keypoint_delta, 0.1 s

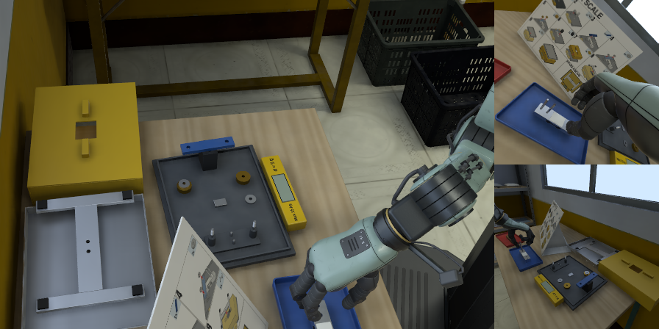R 200 846 478, 0 100 0, -98 0 -20, 38, tips 19 28 148, 31 85 150, 8 85 150, -13 48 80. Base. Camera 951, 6 74 67, 100 -8 0

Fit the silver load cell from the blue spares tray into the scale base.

R500526501505500501496500499t500500500i500500500m501500500r500500500 B500500500
